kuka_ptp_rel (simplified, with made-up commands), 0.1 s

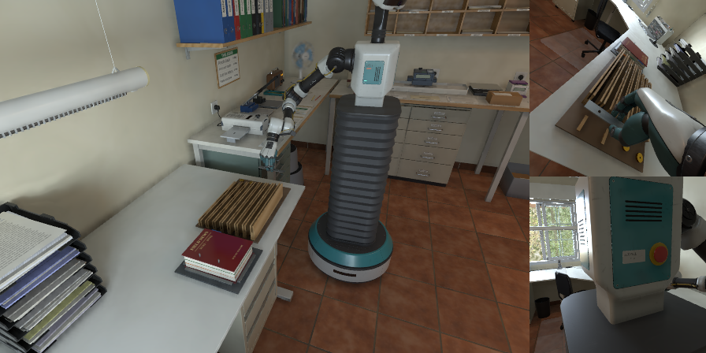R joints -22 48 107 30 -44 23, 370 -433 131, 2 0 -100, 100 -5 2, 14, tips 15 32 124, 23 62 125, 6 61 124, -10 41 57, -21 39 53. Torso joints 439. Base. Camera 1620 -15 864, -81 -30 -51, -32 95 -4

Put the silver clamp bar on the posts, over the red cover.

PTP_REL {A1 2.98, A2 0.01, A3 -1.40, A4 2.76, A5 -2.81, A6 -3.53}
GRIP(0.2)
